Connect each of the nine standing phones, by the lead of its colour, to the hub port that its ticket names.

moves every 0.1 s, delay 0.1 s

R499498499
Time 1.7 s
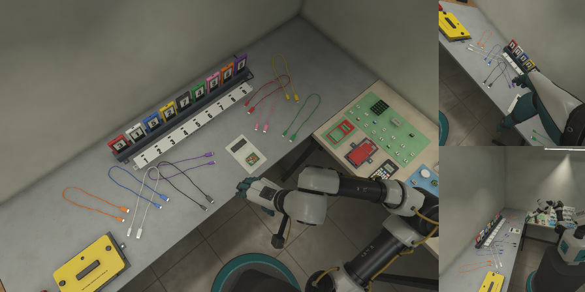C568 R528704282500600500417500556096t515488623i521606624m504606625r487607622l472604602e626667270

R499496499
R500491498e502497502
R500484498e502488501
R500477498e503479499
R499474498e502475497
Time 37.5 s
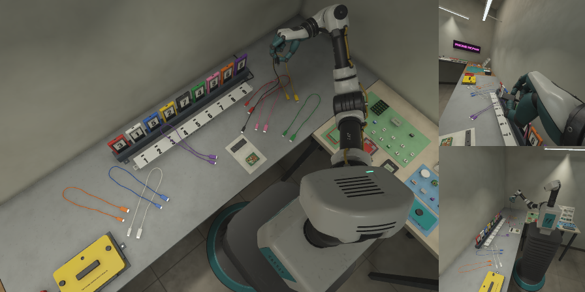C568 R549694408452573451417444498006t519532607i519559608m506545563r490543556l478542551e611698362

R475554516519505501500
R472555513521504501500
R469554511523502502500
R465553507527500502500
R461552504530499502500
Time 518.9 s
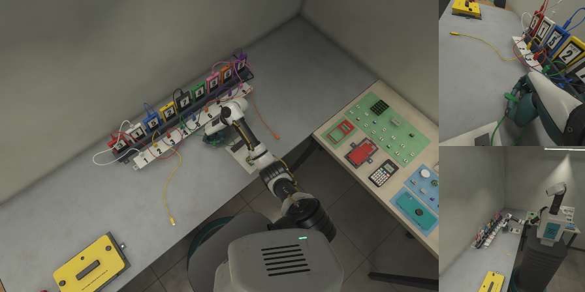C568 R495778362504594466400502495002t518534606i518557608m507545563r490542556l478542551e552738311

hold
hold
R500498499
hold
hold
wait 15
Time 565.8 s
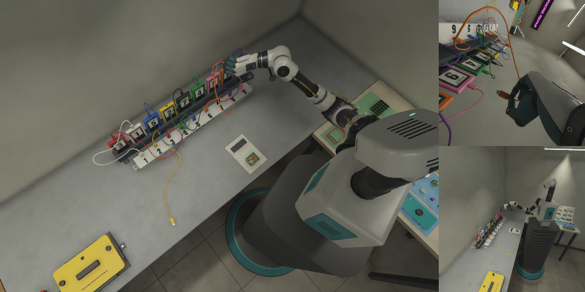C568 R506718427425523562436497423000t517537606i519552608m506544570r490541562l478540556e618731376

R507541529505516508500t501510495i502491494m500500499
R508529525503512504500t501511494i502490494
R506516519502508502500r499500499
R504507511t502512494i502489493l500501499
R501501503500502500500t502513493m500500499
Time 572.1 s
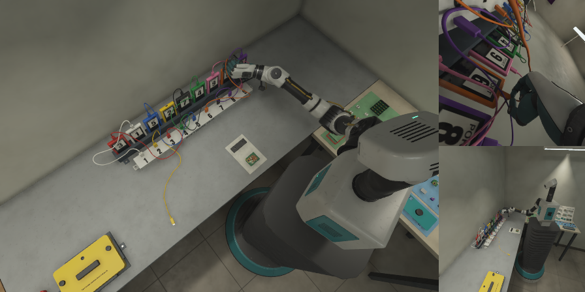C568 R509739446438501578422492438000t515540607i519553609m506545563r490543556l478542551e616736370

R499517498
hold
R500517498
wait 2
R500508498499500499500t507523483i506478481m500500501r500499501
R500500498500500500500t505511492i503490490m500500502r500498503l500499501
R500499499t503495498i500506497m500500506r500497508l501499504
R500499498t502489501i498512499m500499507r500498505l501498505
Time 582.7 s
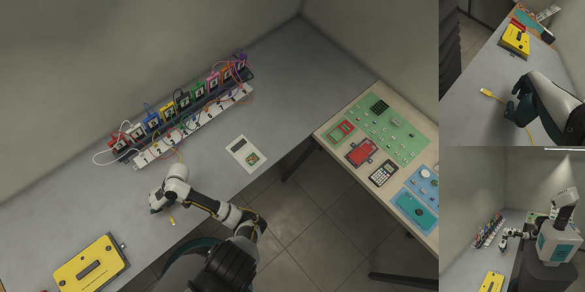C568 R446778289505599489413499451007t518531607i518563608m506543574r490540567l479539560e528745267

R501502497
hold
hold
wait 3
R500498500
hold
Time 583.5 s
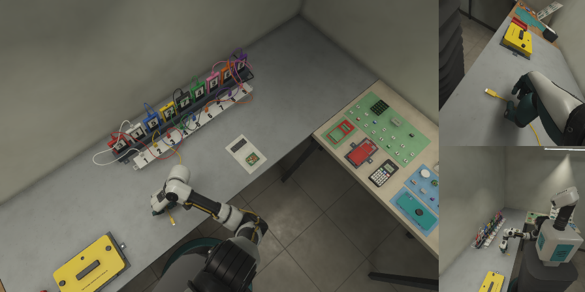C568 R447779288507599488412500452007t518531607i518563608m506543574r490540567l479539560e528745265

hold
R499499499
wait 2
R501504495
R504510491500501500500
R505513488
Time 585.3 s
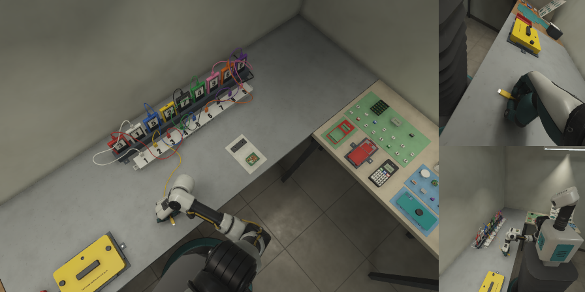C568 R450788282507599488411500454004t518533606i518561607m506543574r490540567l479539560e530747256

Ri500496500
R499501500i500496501
Rt500496501i500496501
Ri501496501
R500501500t500504498i501496498m500500499r500500499l500500499
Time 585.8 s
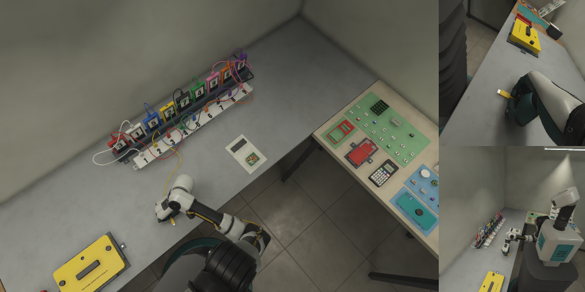C568 R450788282507599487411500454000t518535606i519555608m506543574r490540567l479539560e530747256

Rt501515493i502488492m500500497r500500497l500500498
Rt503524485i504482485l501500497
Rt503521487i504483487m500500497r500500497
Rt503521487i504482487m500500497r500500497l501501497
Rt503522486i504481486m500500497r500500497
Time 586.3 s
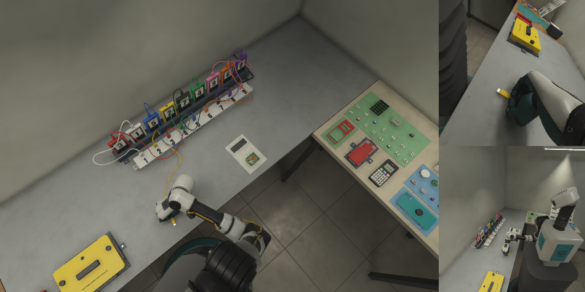C568 R450788282507599487411500454000t518538605i519552606m506543571r490540563l479539557e531747256

Rm500500497r500500497l501500498
R499499499t504523484i505480484m500500497r500500497l500500498
R499497499
R498493500t504524483i505478483m500500497r500501497l500500498
R498488502t503521486i504481486m500500497l500501498
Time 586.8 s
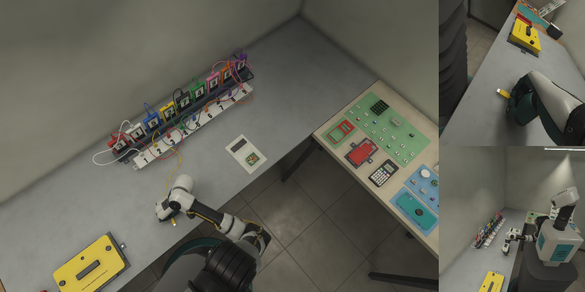C568 R450788282507599487411500454000t518539606i519552607m507543567r490540559l479539554e531747256

R497484504t503518489i504484489r500501497l500501498
R495482507t502514492i503487492m500500497l500501498
R494482509t502513493i503488493m500501498r500501498
R495486508l500501499
R496490505
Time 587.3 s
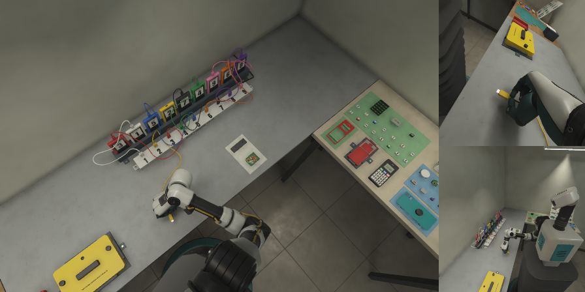C568 R448780285507599488411500454000t517538607i519552608m507544562r490541556l478541551e530746262

R497495502i503488492m500501500r499502500l500501500
hold
hold
hold
R490495503501499504500
R480491508503497509500
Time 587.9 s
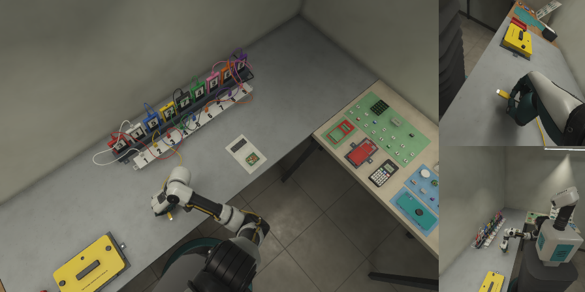C568 R448778286507599487411500454000t517538607i519552608m507545562r490543556l478542551e530745265

R469486512504495514500
R463482513505493518500
R459478514506491521500
R460477513506489522500t502516490i503485490
R462475511506489522500t503518488i504483488
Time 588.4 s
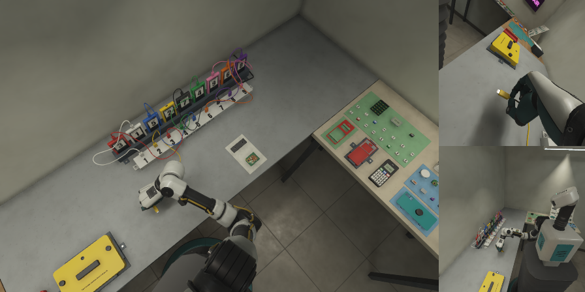C568 R431771293482598494419482444000t517538607i519552608m507545562r490543556l478542551e522746269

R463473510506490523500t503521486i504481486
R466471509506491522500
R472472507505492520500i504481485
R479476505504493516500t502517489i503484488r500501499
R486482503502495512500t502514492i503487491
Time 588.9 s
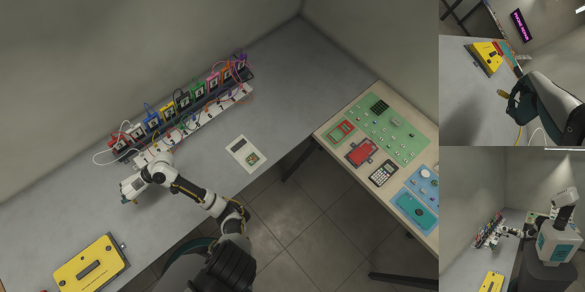C568 R412757299446584497442461428000t517539607i519552608m507545562r490543556l478542551e512744276

R493490501501497507500
R498496499
Rt502512493i503489493r500499500
Rt501508495i502492495m500500502r500499501l501500501
Rt501505497i501495497m500499503r500498503l501499502
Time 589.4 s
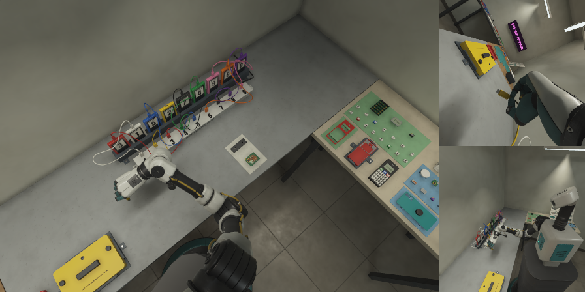C568 R408752300437578496451456425000t517538607i519552609m507545562r490544555l478542551e511743278

Rt501506497m500499504r500499504l501499503
hold
Rt501506497m500500503r500499503l500499502
R501499498m500500503l500499502
hold
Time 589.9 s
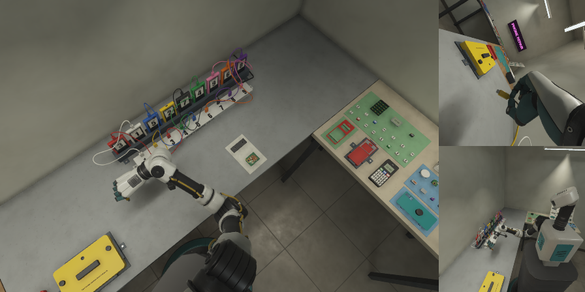C568 R408752300437578496451456425000t517538607i519552609m507544566r490542560l479541554e511743278

R500499499r500500501
hold
hold
B500497497
B498489489
B496478479
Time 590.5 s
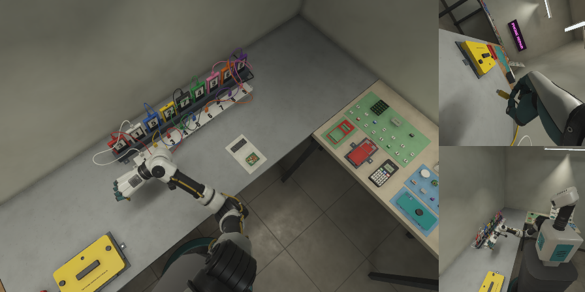C568 R409752300438578496450457425000t517538607i519552609m507544569r490541561l478540555e511743278

B494470472
B493466468
B494467469
B495474475
B497485485
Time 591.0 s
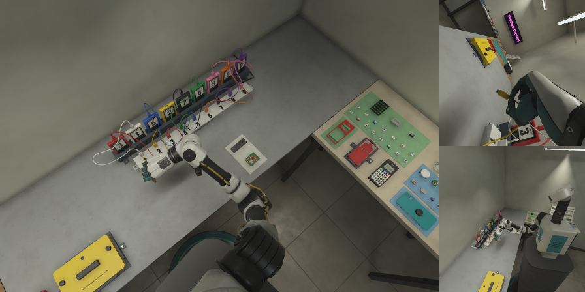C568 R436753321437578503442456431000t517538607i519552609m507544569r490541561l478540555e535743287

B499493493
B500491491
B499481481
B498471472
B498464467
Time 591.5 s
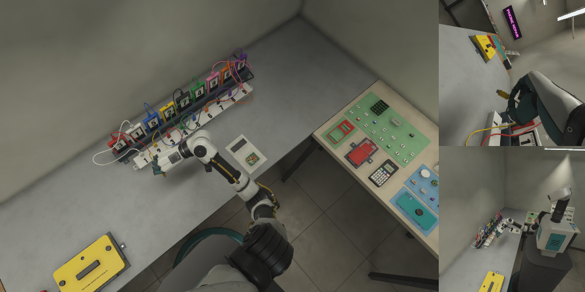C568 R444752326438578507438457434000t517538607i519552609m507544569r490541561l478540555e541743288

B498464468
B499471474
Rt501507496i501493496r500500499 B499482483
hold
Rt501509495i502492495m500500499l501501499
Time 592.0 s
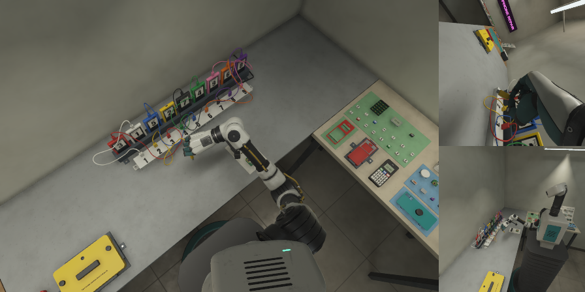C568 R469753343438578512433456441000t517538607i519552609m507544569r490541561l478540555e561743294

hold
Rt502510494i502491494m500500498r500501498l500501498
hold
Rt502511494i500490494m500500498
hold
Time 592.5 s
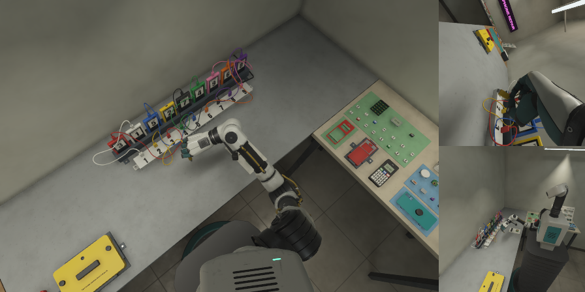C568 R467752342439578512433456440000t517538607i519552608m507544567r490542559l478541553e561742294

Rt502512493i502489493m500501498r500500499l500500499
hold
Rt503514492i503488492r500501498l500501499
hold
Ri502488491m500500498l501501499
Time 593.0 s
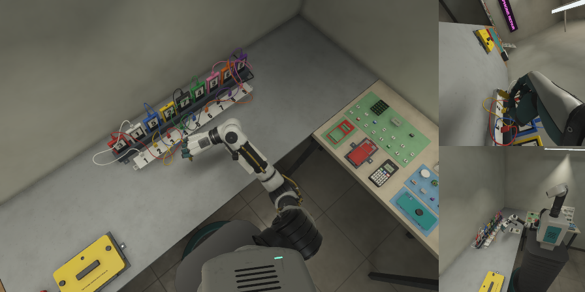C568 R467752342439578512433457440000t517538607i519552609m507545565r490543557l478541552e561743294

hold
R499498500
R492495506504502503500
R484489514508504508500
R475481523512507513500
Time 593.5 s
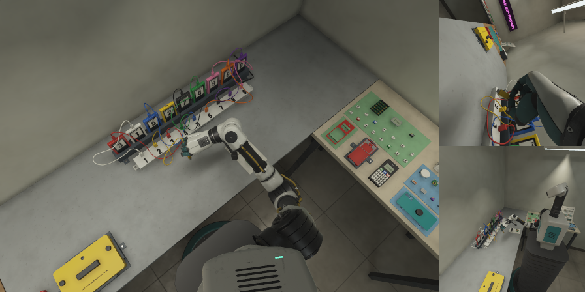C568 R465751344436575516433456440000t517538607i519552609m507545563r490543557l479542551e560743294

R470475530516509516500
R469472531521509516500t503515490i503486490r499500499l500500499
R472471529525509515500t503518488i503484488
R479475527528509512500t503520487i504483486
R484479527530508509500i504482486
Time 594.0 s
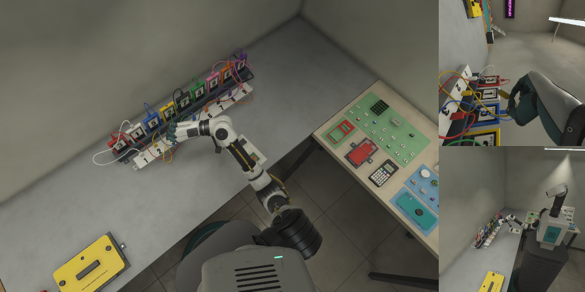C568 R450738361425545548435461435000t517538607i519552609m507545563r490543556l478542551e549744295

R487485530530509505500t504520486
R489490536530510503500t503517489i503485489
R491497541525511501500t503515490i503486490
R493503542519510499500t503518489i503484488
R495506535512508498500t504520486i504482486
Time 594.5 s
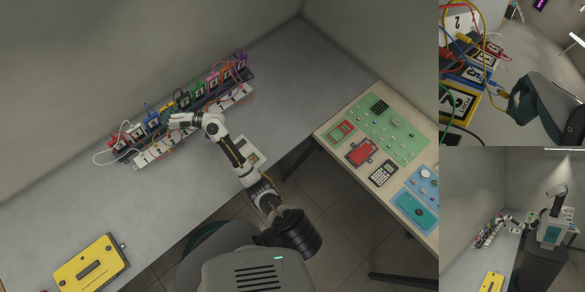C568 R445732381433509574426490434000t517538607i519552609m507545563r490543556l478542551e540743297

R498505526506506499500t504523484i505480483
R499503513502504500500t504524483i505479482
R500500503501502500500t504521486i505481485
Rt503517489i503485489m500501499r500501499l500500499
Rt503514491i503487491
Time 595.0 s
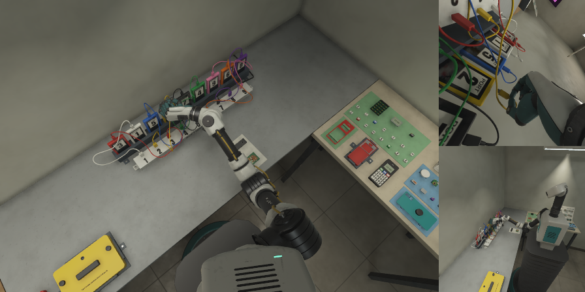C568 R444734391439503579421496439000t517538607i519552609m507545563r490543556l478542551e535740301

hold
Rl500500501
hold
hold
R500499500501501499500
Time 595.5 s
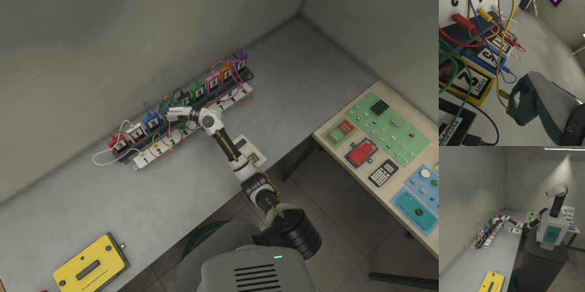C568 R444734391439504579421496439000t517538607i519552609m507546562r490544555l477542551e535740301

R499500502502502498500
R497501503503503498500
R497502504503503498500
R498501503503503499500
R499500502502502499500
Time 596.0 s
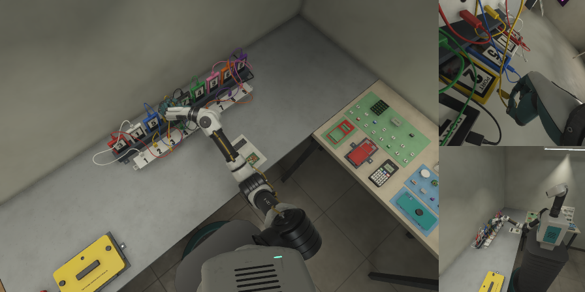C568 R443735393442502582418501442000t517538607i519552609m507546562r490544555l477542551e533739300

hold
hold
hold
hold
hold
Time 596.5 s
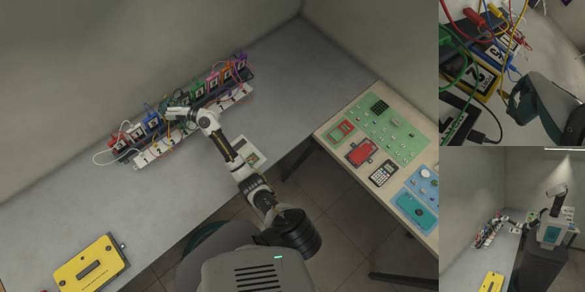C568 R443736394443502582418502443000t517538607i519552609m507546562r490544555l477542551e532739300

hold
R500497498
hold
hold
R500499499
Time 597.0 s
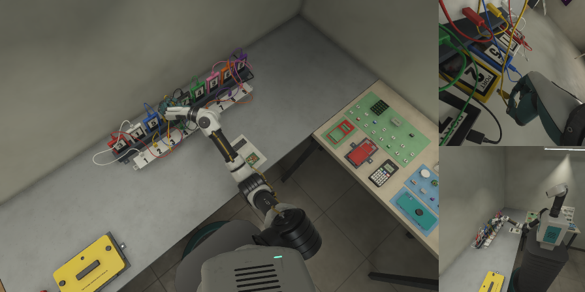C568 R443735393443502582418502443000t517538607i519552609m507546562r490544555l477542551e532739300

R500500499
R500500499500501500500
R500501499
R500502498
R500502498
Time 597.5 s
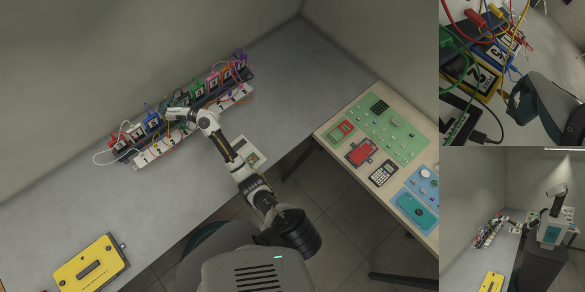C568 R443737394444502583417502444000t517538607i519552609m507546562r490544555l477542551e532740300

R500502498
Rt503515491i503486490m500499501
Rt503518489i504484488r500500501
Rt504520486i505482485
Rt504523484i505480483
Rt505525482i506478481l501500500
R500502499t505527479i506476478
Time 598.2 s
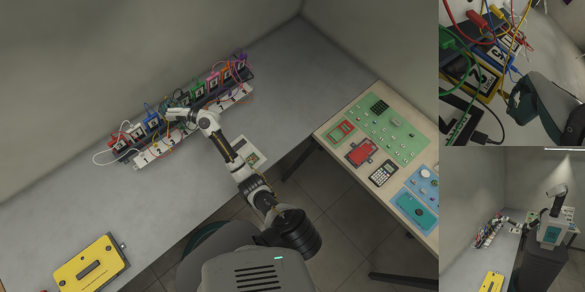C568 R443737394444502583417502444000t517539607i519552609m507545563r490544556l477542551e532740300

R500504498
R500506498
R500508498
R500510499
R500513499
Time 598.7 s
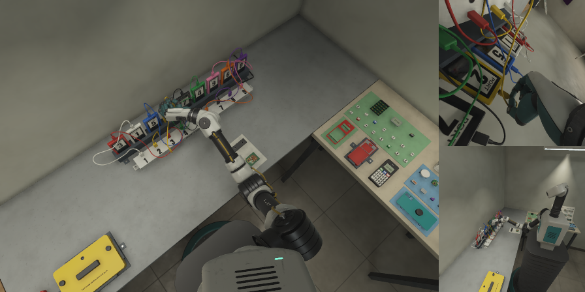C568 R443738394444501583417502444000t516539607i519552609m507545563r490544556l478542551e532740300

R500514499
R500514498
R500515498
R500516498
R500516499
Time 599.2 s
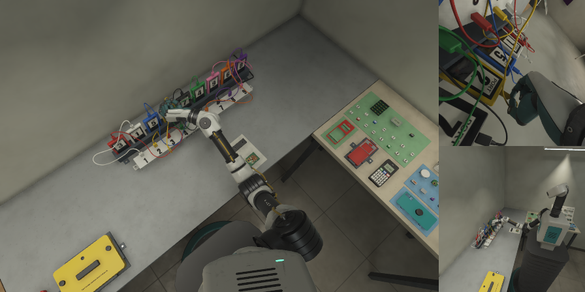C568 R444739394444500583417501444000t515539607i519552609m507545563r490544556l478542551e532739300

hold
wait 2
R500507498499500499500t507524481i506478480m500500501r500499500
R501499498500500499500t505512492i503490490m500500502r500498503l501498503
R500498498t503496498i500506497m500499506r500497507l501498506
R500498499501500500500t503489500i499512498m499499510r500498508l501498507
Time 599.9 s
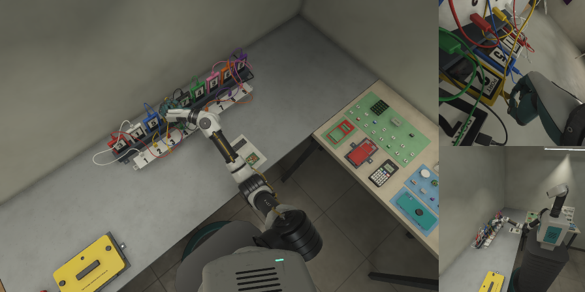C568 R444739393444501583417501444000t515539607i519552609m507545563r490543557l478542551e532740300

Rt502487501i498513499r500499506
R500498497t501490502i499510501r500499503l500499503
R501497495t500497500i500503501m500500502r500500502
R504498492
R508498486t500501499
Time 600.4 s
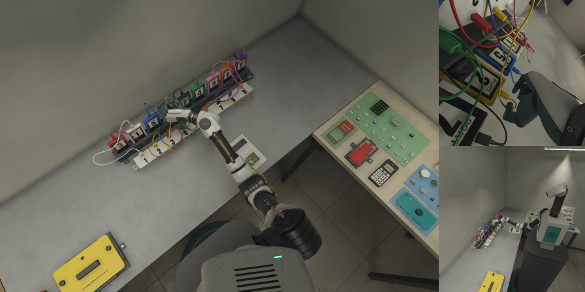C568 R444739393444500583417502444012t518528607i518566607m506544573r490540565l479539559e533740299

R512498481
R514498478
R514498478
R509498485
hold
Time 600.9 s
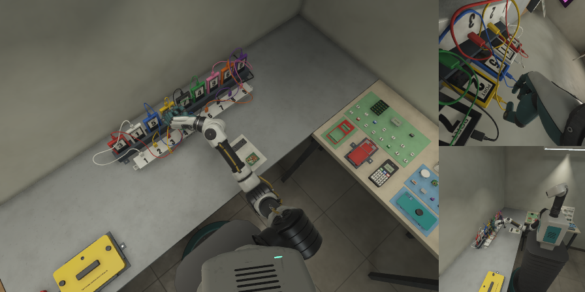C568 R450739384444501583417502444011t518528606i518566608m506544574r490540566l478539559e540745292

hold
hold
hold
R509495487t499494500i499506499
R518491476t497488502i498512500
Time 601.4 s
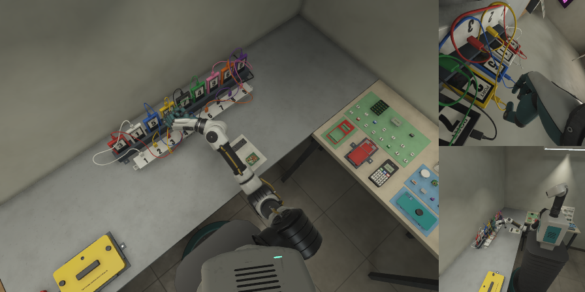C568 R451739383444500583417502444011t518528606i518566608m506544574r490540566l478539559e541746291

R523489470t497488502
R522489470t499493500i499507500
R523491469
R525492467
R526493466
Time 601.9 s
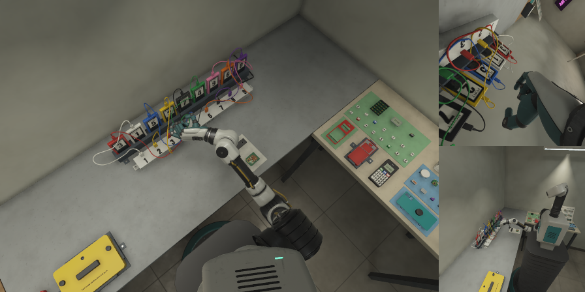C568 R462735369444500583417501444029t516516607i516578608m506544574r490540566l478539559e555749281

R526493465
R526493465
R525493468
R515495480
hold
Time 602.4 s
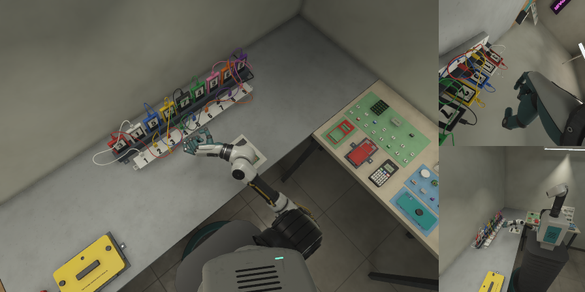C568 R476731351444500583417502444029t516516607i516578608m506544574r490540566l478539559e576747269

hold
R497500500
hold
R497499506t501512500i501488500
R494499518499499498500
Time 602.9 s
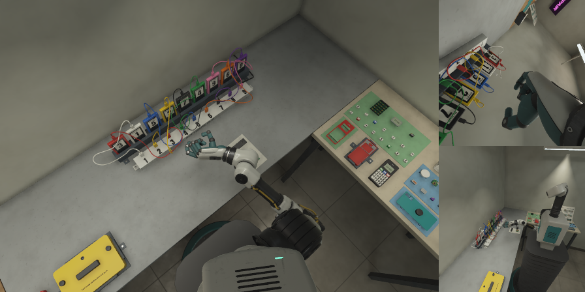C568 R477731350444500583417502444029t516516607i516578608m506544574r490540566l478539559e578746268

R490500532497498495500i501489500
R487501545494497493500t501505499
R486501552492498493500t500498499i501495498m500500499r500500499
R487499555491498493500t500495500i500499500m500500501r500499500
R488499554490498492500t500499500m500500501r500500501
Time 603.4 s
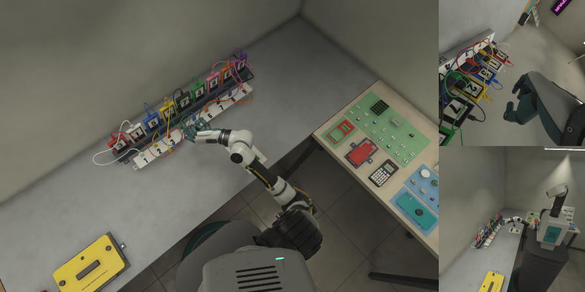C568 R473732368442511581419504441010t517529606i518565607m506543574r490540566l478539559e571744286

R490497554489498492500t501503500m500500501r500500501
R490498551488498494500t500503500i500498500
R488501547489499495500t501510496i502490495m500500498r500500498l500501499
R486504537491499496500t500501500i500499500m500501500r500500499l501500500
R486505524494499498500i500503501m500500501
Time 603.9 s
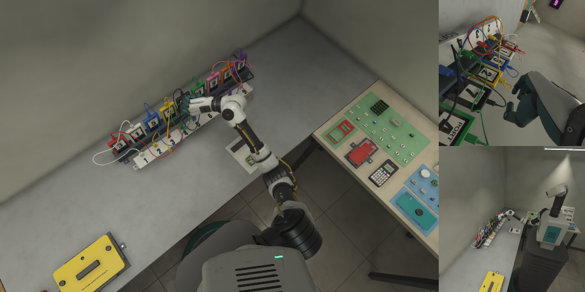C568 R467734396442533574422501438008t518530606i518562607m506543574r490540566l478539559e552734309

R490504512m500500501r500500501
Rl500500501
R500499499
hold
hold
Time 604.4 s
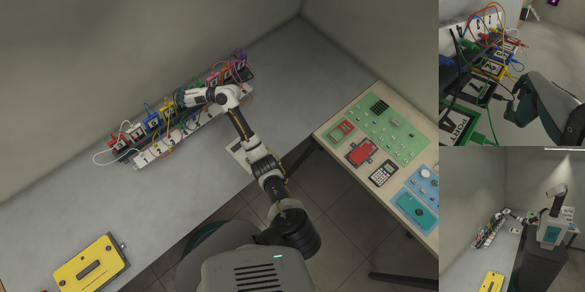C568 R463736403441538572422499437009t518530606i518565608m506543574r490540566l479539560e543729315

hold
hold
R494501504500500495500i500499500
R489504509499500491500
R488504509499500493500
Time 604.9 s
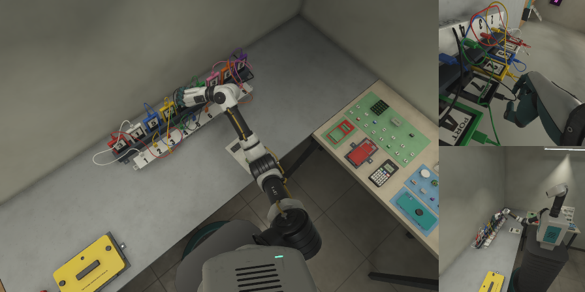C568 R462737405443540572422502437009t518529606i518564608m506543574r490540566l479539560e541729315

R492504507
R496502504
R499499502
R500499500
hold
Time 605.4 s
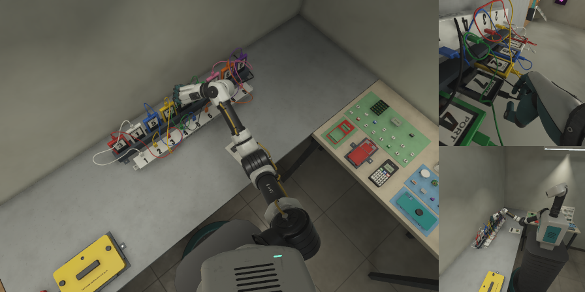C568 R459739408445543571423505437009t518529606i518564608m506543574r490540566l479539560e534725318

R499498498
hold
hold
Rt500505500i500495500
R501499498501500501500
Ri500495500
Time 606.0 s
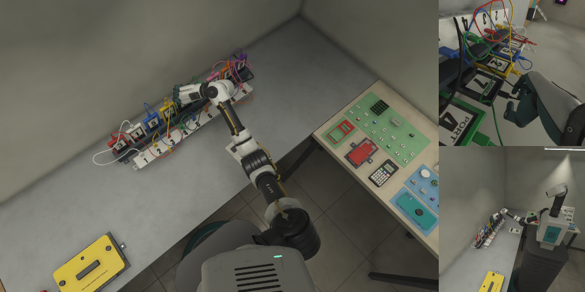C568 R458739408445543571422505437008t518530606i518563608m506543574r490540566l479539560e534725318

Rt500502500i501495500
Rt500501500i501495500
Rt500497500i501495500
Ri500495500
Rt500500499i500499499
